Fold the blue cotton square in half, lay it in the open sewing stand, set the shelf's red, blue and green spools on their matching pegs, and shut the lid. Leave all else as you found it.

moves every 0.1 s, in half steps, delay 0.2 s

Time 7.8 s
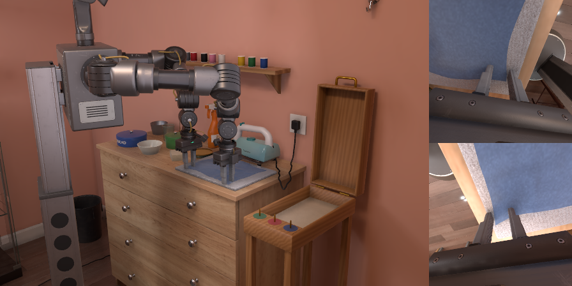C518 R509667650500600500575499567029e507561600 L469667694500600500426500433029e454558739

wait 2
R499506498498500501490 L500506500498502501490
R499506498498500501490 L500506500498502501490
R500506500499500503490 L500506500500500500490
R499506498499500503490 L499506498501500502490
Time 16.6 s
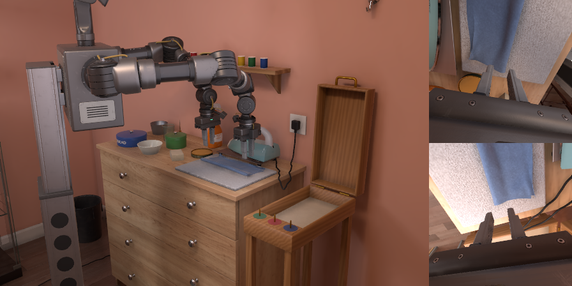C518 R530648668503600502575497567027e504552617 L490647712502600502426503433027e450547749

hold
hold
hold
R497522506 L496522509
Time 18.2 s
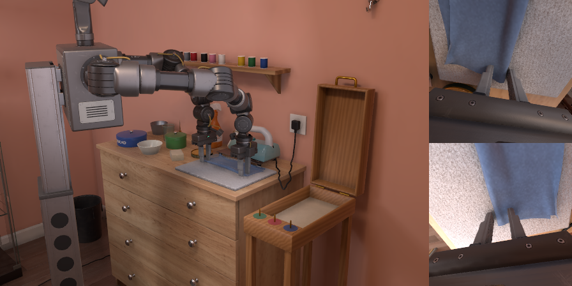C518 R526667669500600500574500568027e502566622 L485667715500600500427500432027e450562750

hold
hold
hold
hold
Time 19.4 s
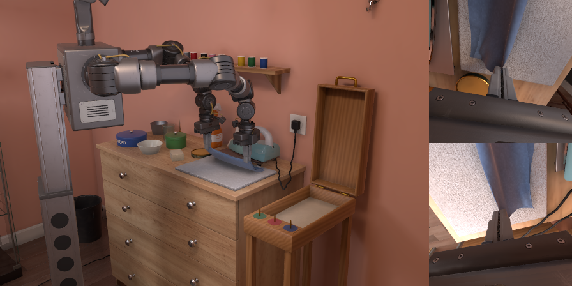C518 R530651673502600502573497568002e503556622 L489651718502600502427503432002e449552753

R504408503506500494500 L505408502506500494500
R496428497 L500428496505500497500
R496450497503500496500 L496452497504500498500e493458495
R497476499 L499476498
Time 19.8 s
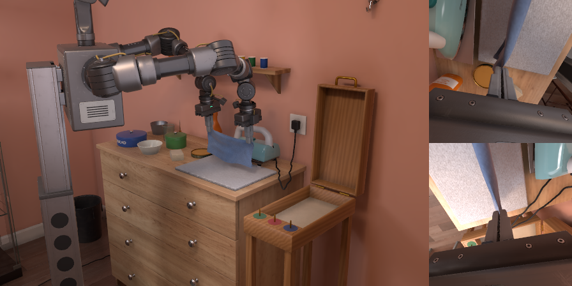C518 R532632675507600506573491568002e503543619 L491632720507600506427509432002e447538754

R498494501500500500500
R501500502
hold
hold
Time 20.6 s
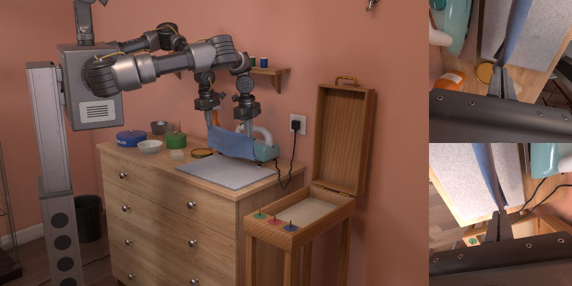C518 R531628675507599507573490568002e503539616 L491628719507599507427510433002e446532753

B499500497
B496500488
L497498499 B492500474
R497498495 L497498495 B488501458
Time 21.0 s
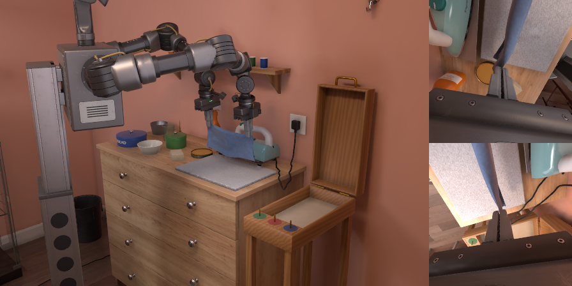C518 R531628674507600507573490567002e503539616 L491628719507599507427510433002e446532753

R498498492 B484501444
L500498491 B480501434
B478502426
R497498499 L497498499 B476502419
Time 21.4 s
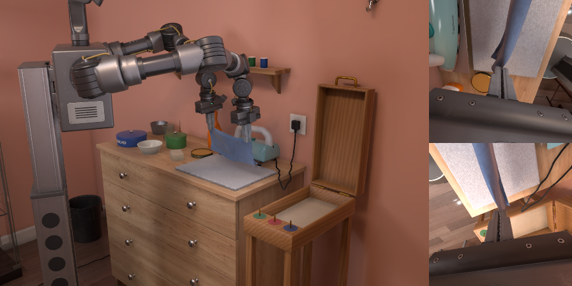C518 R528628653508600506581490558002e495539601 L493628702508600506419510442002e452532743

B476502418
R497498499 B476502420
B478502425
B480502432
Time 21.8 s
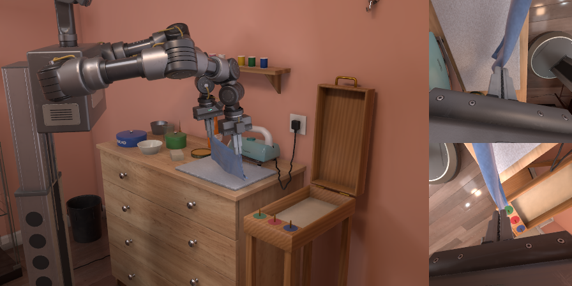C518 R515628615509599504591490539002e473539573 L492628671509599504409510461002e460532721

B483502444
B487502459
R503500505 L503500505 B491501474
R504502507 L504502507 B496501488
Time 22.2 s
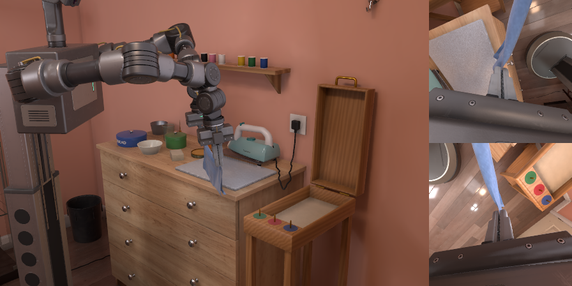C518 R499628586510599502597490522002e448539552 L486627645510599503403510478002e465532699

R504502507 L504502507 B499501493
B502501486
B504501474
B505501461
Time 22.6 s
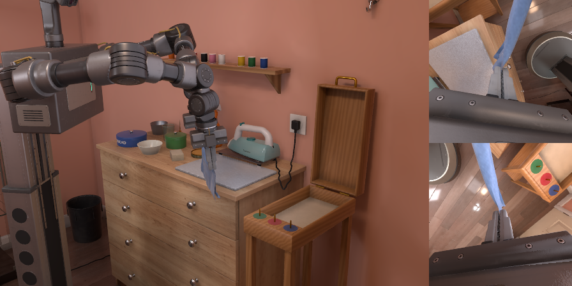C518 R495628581510599502598490517002e441539547 L485628641510599502402510483002e466532693

R498500492 L498500492 B506501451
B508501442
R499500498 L498500496 B508501435
R500500500 B509500429
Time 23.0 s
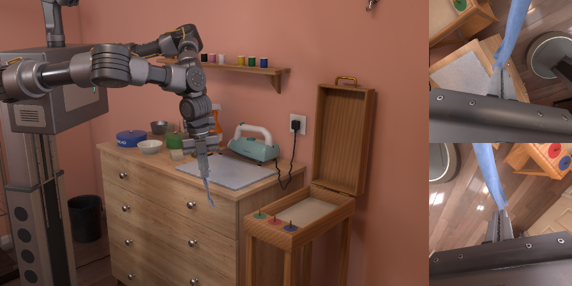C518 R488628561510599500599490504002e431539537 L486628621510599501401510496002e472532679

B510500425
B510500424
R496500497 B509500425
B509500426
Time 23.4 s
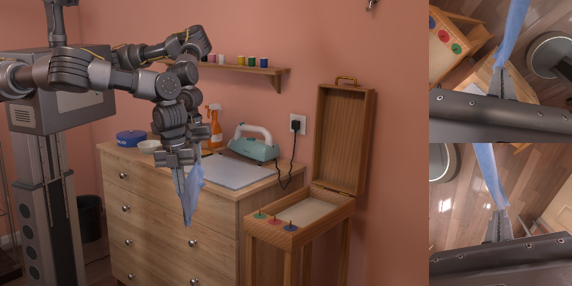C518 R470628531510599498598490483002e410539520 L482628590510599499402510517002e481532650

B509500431
B508500437
B507501446
R502498504 B506501456
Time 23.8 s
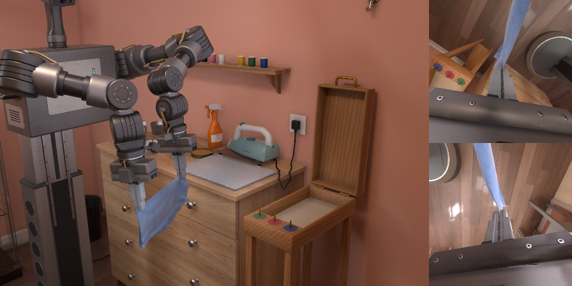C518 R446628506509599496592490462002e385539507 L470628561510599497408510538002e482532619

L502498504 B504501467
R504498503 B503501478
hold
R505500504 L503500505 B504501505
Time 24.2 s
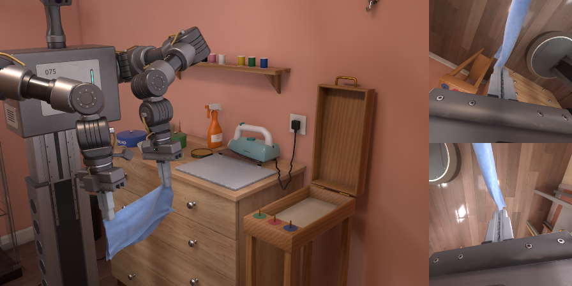C518 R431628494509599495587490451002e368539503 L461628546509599495413510549002e480532600

B510501518
L505502502 B518501528
L508504498 B525502537
R508504498 B532502546
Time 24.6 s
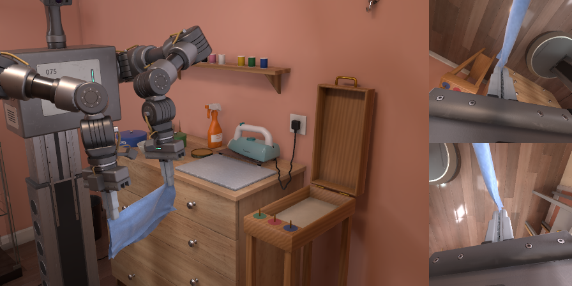C518 R437627495509599495588489454002e371539502 L466627548510599495412511546002e482532600

L504502500 B538502553
B542502560
B545503567
L502500504 B547503572
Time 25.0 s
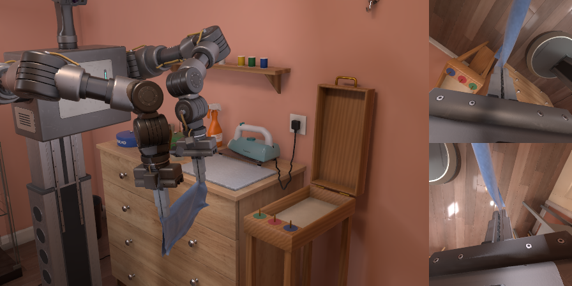C518 R471628499510599497594490468002e401539496 L490628556510599497406510532002e496532610

R505500504 B548503573
B547503572
B544503569
B541503563
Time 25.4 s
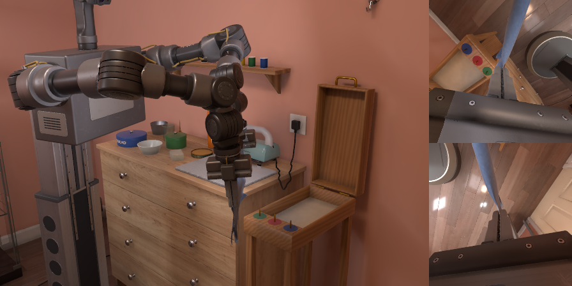C518 R509628511510599499599490488002e447539495 L517628571510599499401510512002e514532627

B537502557
R496496500 B531502547
B525501539
B518501526
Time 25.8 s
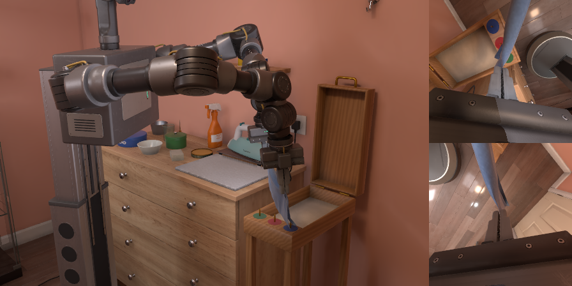C518 R549628534510600501599490510002e487539504 L543628594510600501401510490002e526532646

R495498496 L495496496 B510501514
hold
R493496495 L493496495
hold
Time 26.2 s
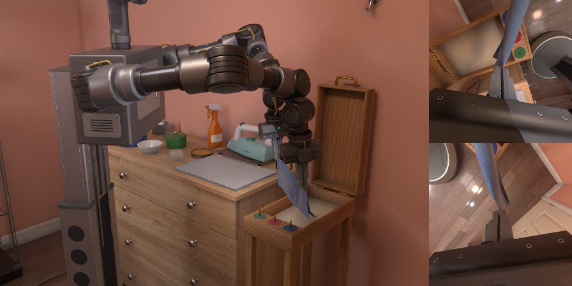C518 R560628543510600501598490517002e504539509 L551628602510600502402510483002e531532655

hold
hold
hold
hold
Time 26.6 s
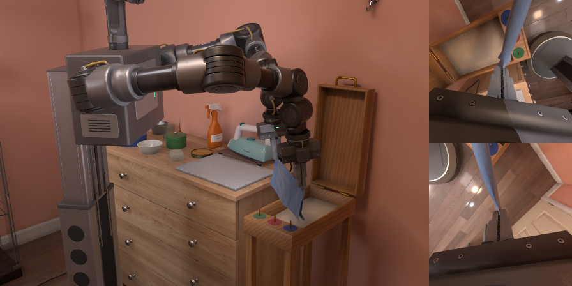C518 R559628542510599502598490517002e504539509 L550628602510599502402510483002e531532654

hold
hold
hold
hold
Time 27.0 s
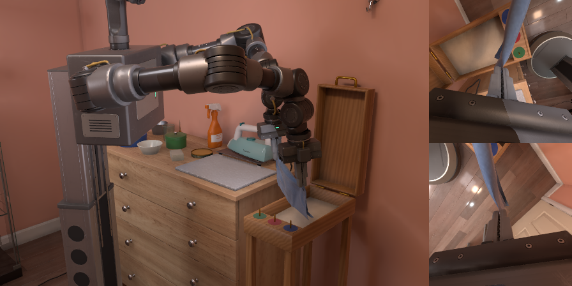C518 R560628543510599502598490517002e505539509 L550628602510599502402510483002e531532655

hold
hold
hold
hold
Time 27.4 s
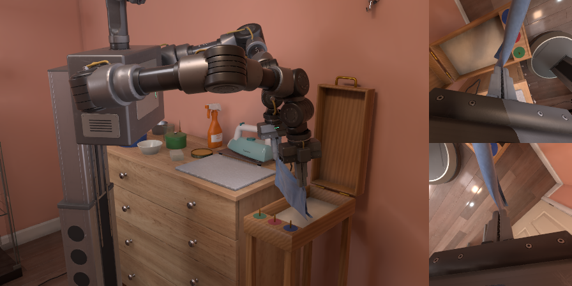C518 R560628543510599502598490517002e504539509 L550628602510599502402510483002e531532655

hold
hold
hold
hold
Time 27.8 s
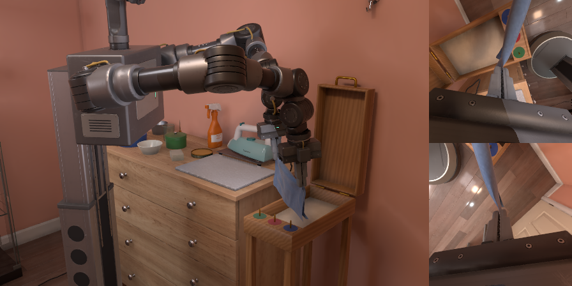C518 R560628543510599502598490517002e504539509 L550628602510599502402510483002e531532655

hold
hold
hold
hold
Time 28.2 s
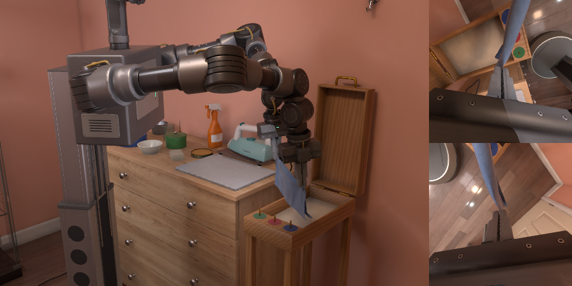C518 R560628543510599502598490517002e504539509 L550628602510599502402510483002e531532655

hold
hold
hold
hold
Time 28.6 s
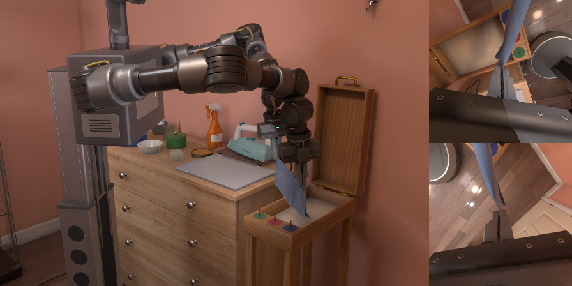C518 R560628543510599502598490517002e504539509 L550628602510599502402510483002e531532655

hold
hold
hold
hold
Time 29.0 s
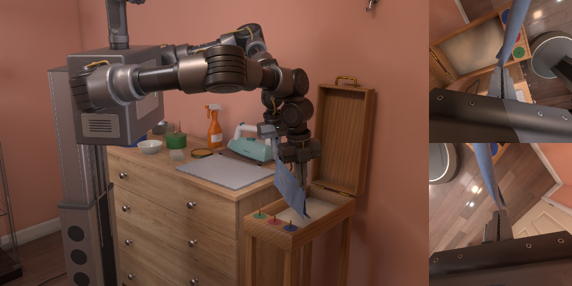C518 R560628543510599502598490517002e504539509 L550628602510599502402510483002e531532655

hold
hold
hold
hold
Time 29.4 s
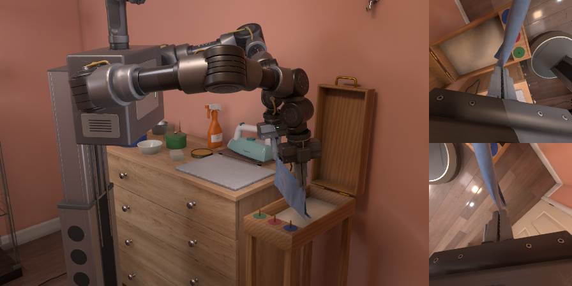C518 R560628543510599502598490517002e504539509 L550628602510599502402510483002e531532655

hold
hold
hold
hold
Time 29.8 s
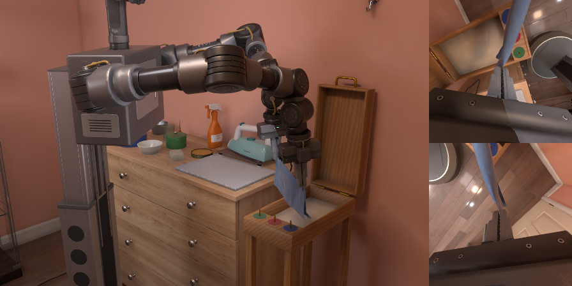C518 R560628543510599502598490517002e504539509 L550628602510599502402510483002e531532655

hold
hold
hold
hold
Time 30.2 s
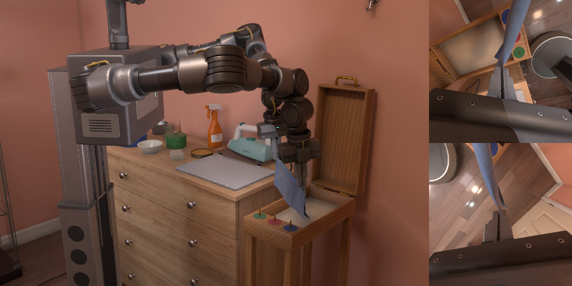C518 R560628543510599502598490517002e504539509 L550628602510599502402510483002e531532655

hold
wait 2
R502500512503508501500 L522500515504508498500
R506500528505518502500 L547500532507518496500
R509502547509528504500 L574502549511528494500
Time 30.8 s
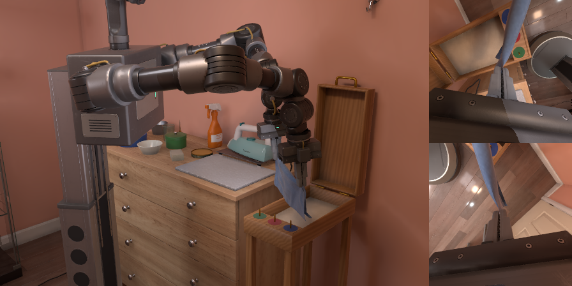C518 R560628543510599502598490517002e504539509 L550628602510599502402510483002e531532655

R511506558514534504500 L590506558513536491500
R513508566517538502500 L599508562514540488500
R514512568516540500500 L600510560515540485500
R516516571516540500500 L602514554515542485500e506522511
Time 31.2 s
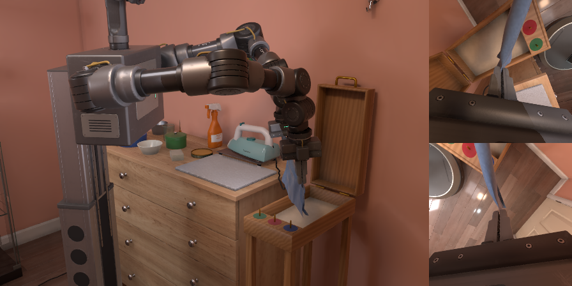C518 R561628551508599506600492499002e506542514 L563628611514599507401514502002e531532656

R516520576517540498500 L602520550512542484500e511542517
R518528581517540498500 L603530549512542484500e511552517
R519538583512538498500 L602540547511542483500
R519550583511536499500 L595552542511540483500
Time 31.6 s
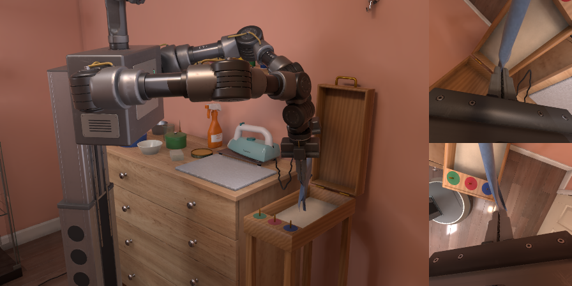C518 R564631566511598515595494470002e509549520 L584631622526596510408521532002e532536659

R519562578509534500500 L587562535509536484500
R515578567505528502500 L571576527509530486500
R514590556503522501500 L557590522508524489500
R508598541501514502500 L538602516507516492500
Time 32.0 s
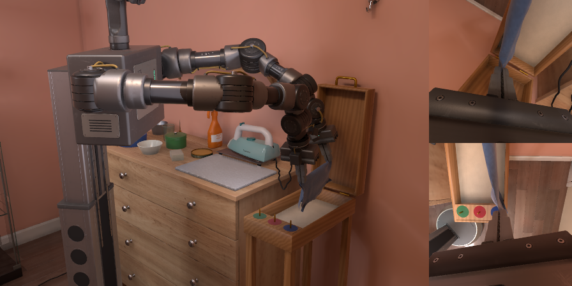C518 R568641582516597519584497445002e511559532 L604641631538592508423527558002e534548659

R502598529498508501500 L518600513505510493500
R493584520 L499586512504504498500
R484566517496502497500 L487568514504500503500
R480552518 L478552519505498504500
